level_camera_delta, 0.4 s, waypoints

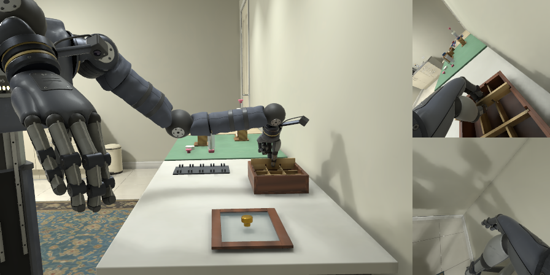R -152 110 389, 0 100 0, 71 0 -70, 96, tips 15 -12 123, 21 106 124, 4 106 125, -13 107 122, -28 104 102. L 235 287 1233, 0 100 8, -4 8 -100, 0, tips 15 -40 124, 24 -54 125, 6 -54 125, -10 -42 56, -22 -42 51. Base. Camera 354, 0 15 99, 100 3 0

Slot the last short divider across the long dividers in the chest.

R500500500 L500511500500500500501t502485494i498508497m499508496r500500500l500500500 B500500500
